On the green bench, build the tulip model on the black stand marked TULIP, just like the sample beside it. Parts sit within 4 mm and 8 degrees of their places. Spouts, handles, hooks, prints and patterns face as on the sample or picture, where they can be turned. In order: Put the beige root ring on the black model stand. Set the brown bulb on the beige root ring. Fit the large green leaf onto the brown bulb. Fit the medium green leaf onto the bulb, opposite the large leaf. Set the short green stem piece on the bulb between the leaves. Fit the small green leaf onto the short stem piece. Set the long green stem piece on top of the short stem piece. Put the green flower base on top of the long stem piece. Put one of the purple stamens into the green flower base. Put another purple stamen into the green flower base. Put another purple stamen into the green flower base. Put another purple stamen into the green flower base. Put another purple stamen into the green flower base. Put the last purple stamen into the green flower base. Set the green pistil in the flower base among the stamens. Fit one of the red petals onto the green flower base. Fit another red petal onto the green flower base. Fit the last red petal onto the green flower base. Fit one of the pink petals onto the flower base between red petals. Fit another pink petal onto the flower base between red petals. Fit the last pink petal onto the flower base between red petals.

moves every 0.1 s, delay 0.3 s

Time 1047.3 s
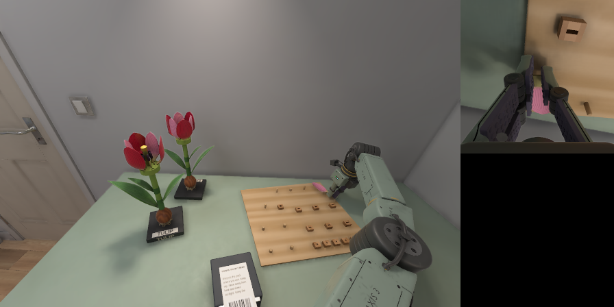C532 R615641392495598521403500474008e578587299 E514531

hold
hold
hold
hold
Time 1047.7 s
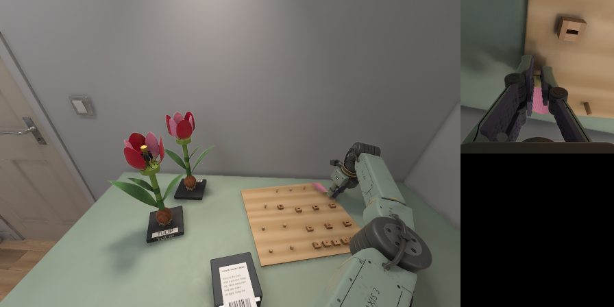C532 R615641392495598521403500474007e578587299 E514531

hold
R499488499
R499477499500499500500
R497474499499494500500
R493481499498487499500
R488489499498477499500
R486496497498470499500
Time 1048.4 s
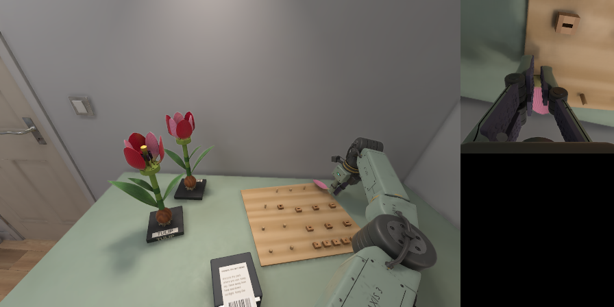C532 R614635392495598521404500473007e578584299 E514531

R484500496499467500500
R483501496499467500500
R483501496499467501500
R483500496500467502500
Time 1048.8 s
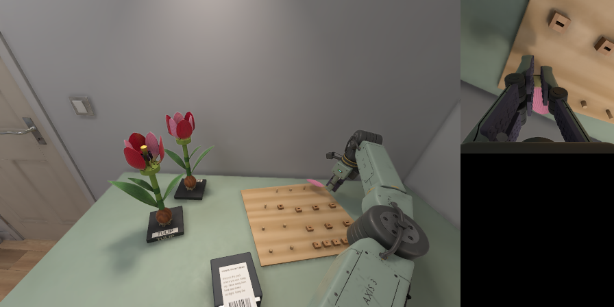C532 R608631391489598514423500436007e575581302 E514531

R484501496501469502500
R486505497501472502500
R491514498500482502500
R497521499500493501500
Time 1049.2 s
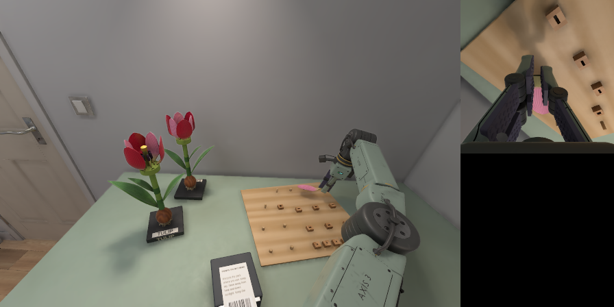C532 R601631389482598507462500408007e574581304 E514531

R500521500
R500517500
R500509500
R500503500500500500532
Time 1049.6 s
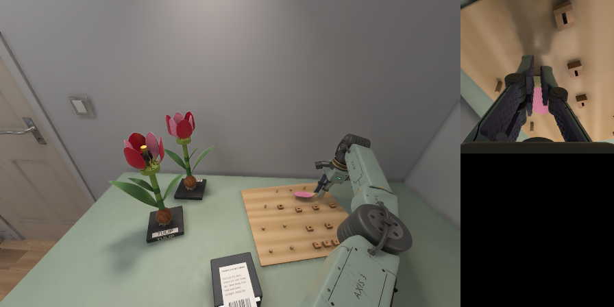C532 R599637389479598504478500403007e573584305 E514531

hold
hold
hold
hold
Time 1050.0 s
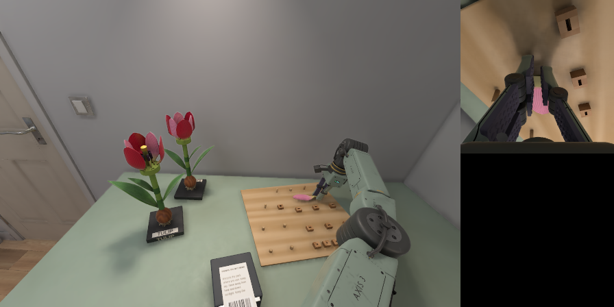C532 R599641389479598504478500403009e573586304 E514531

hold
hold
hold
hold
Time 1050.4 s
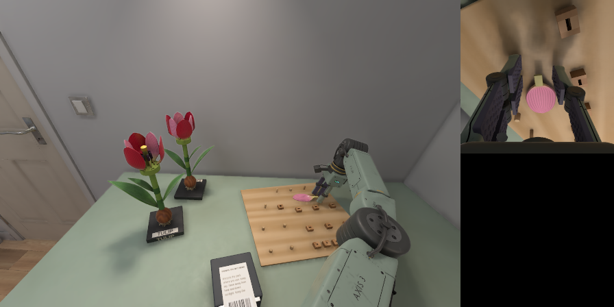C532 R599641389479598504478500403039e573586304 E514531

hold
R497493500500500499528
R492487501499499496500
R484489502499498491500
R476496503498496486500e509501490
R472500503497495484500
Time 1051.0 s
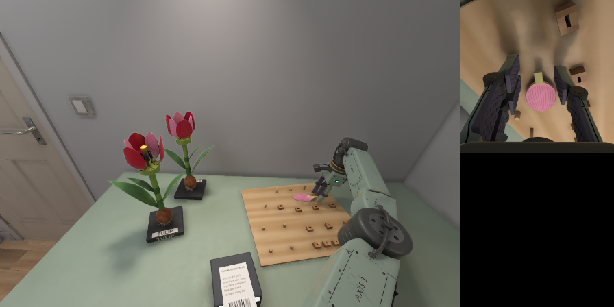C532 R598639389480598504478500403042e573586304 E514531

R473501503497496485500
R480506502498497488500
R487512501499498492500
R493515501
